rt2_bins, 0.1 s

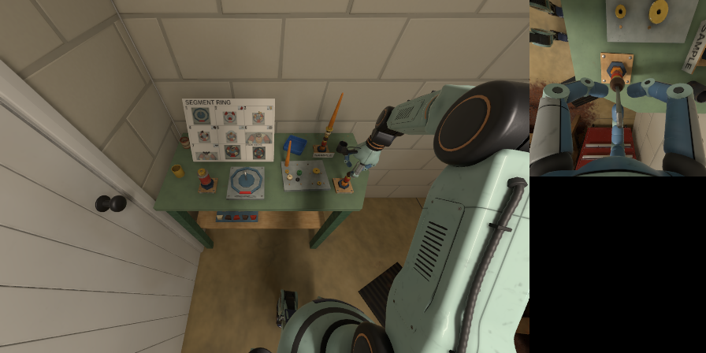R 546 -62 126, 1 7 -100, 96 -29 -1, 30, tips 0 -23 132, 20 12 133, -20 12 133. Base. Camera 43 223 713, 57 10 -82, 18 -98 0

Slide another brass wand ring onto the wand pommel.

0 128 129 142 127 128 121 201 128 128 128 128 128 128 128 128 128 128 128 128
